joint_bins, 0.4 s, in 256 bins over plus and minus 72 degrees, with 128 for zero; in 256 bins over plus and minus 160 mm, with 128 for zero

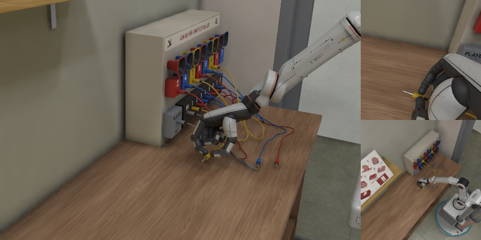R joints -9 9 126 80 17 -62, 608 195 56, 3 47 -88, 100 -5 0, 0, tips 24 51 154, 26 79 157, 9 62 92, -14 59 82, -30 58 74. Torso joints 425. Base. Camera 166 1379 684, 39 -84 -37, -90 -43 4

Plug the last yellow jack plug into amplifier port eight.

142 111 132 80 136 172 0 128 132 126 128 124 125 128 130 127 128 129 128 128 129 127 128 128 128 128
